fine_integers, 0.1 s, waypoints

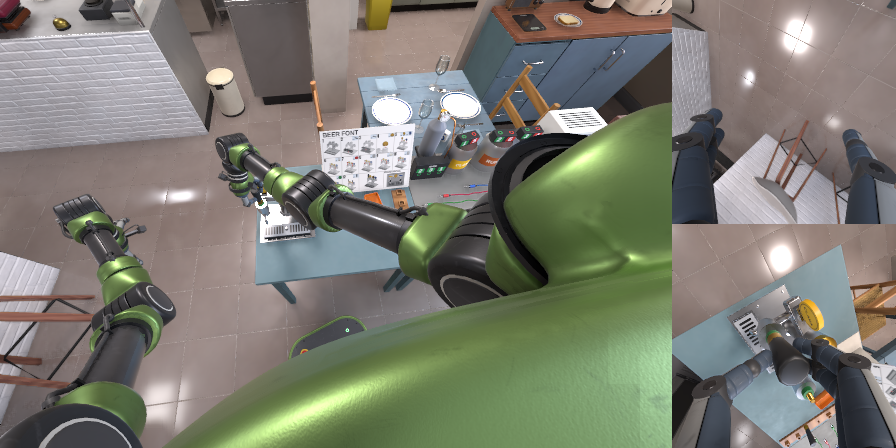R 686 7 1041, 21 -19 -96, 71 -64 28, 21, tips 0 -19 144, 12 18 146, -12 19 146. L 689 443 1044, 45 16 -88, -89 4 -45, 126, tips 0 75 145, 12 -74 147, -12 -74 147. Base. Head -27 63. Camera 93 -26 1816, 40 -20 -89, -45 -89 0
68577,741,104082,26266,11698,1702,2069,0,-1949,14403,1152,1789,14587,-1152,1871,14631,68871,44279,104407,-18924,18926,-2876,12610,0,7518,14543,1151,-7409,14653,-1151,-7409,14653,0,0,0,-4643,10998

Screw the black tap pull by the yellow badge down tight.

68672,786,104134,28593,-157,76,650,0,-429,13832,1152,751,14228,-1152,525,14159,68870,44304,104384,-18910,18919,-2875,12610,0,7519,14542,1152,-7410,14652,-1151,-7410,14652,-49,-57,0,-4672,10998
